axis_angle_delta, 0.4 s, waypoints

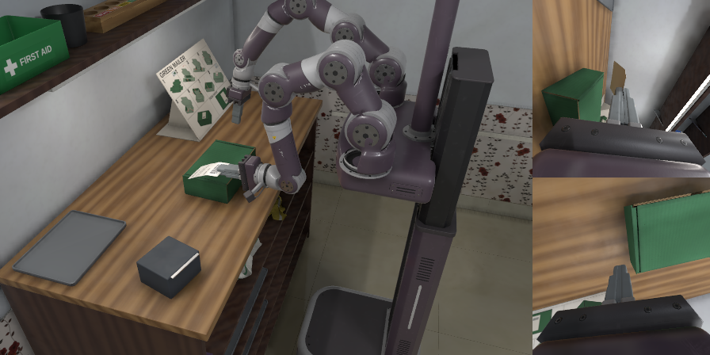R 554 -176 147, 14 13 -98, 2 99 13, 0. L 473 146 155, 98 -12 -14, 14 -2 99, 0. Base. Camera 1 1164 908, 26 -78 -57, -95 -31 -1

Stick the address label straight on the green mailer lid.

right position: 0.0 0.0 0.0; gripper: 0.0
left position: 2.2 -12.5 0.2; rotation: 0.10 -0.16 0.98 3.5; gripper: 0.0
base: 0.0 0.0 0.0
